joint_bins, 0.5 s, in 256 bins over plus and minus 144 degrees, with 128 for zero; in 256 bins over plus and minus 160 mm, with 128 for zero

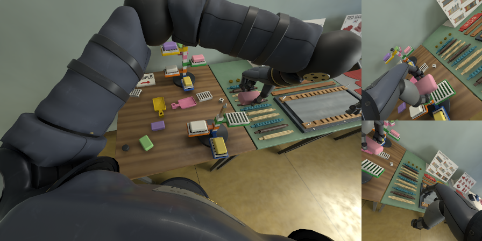R joints 37 103 -22 119 100 -62 11, 429 -402 1100, 1 0 -100, 97 25 0, 70, tips 15 4 125, 23 89 126, 6 89 125, -10 40 66, -22 39 59. L joints 110 -7 -94 89 78 -101 116, 474 -118 1067, -1 0 -100, -92 -40 1, 41, tips 15 -17 124, 24 -73 125, 6 -73 126, -10 -42 56, -22 -42 51. Torso joints 677. Base. Head 18 57. Camera 116 20 1375, 51 17 -84, 31 -95 0

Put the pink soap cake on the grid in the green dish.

128 129 127 128 128 129 128 185 128 128 128 128 128 128 128 128 128 128 128 128 128 128 128 117 126 126 128 118 126 132 69 128 128 128 128 128 128 128 128 128 128 128 128 128 128 128 128 128 128 128 128 128
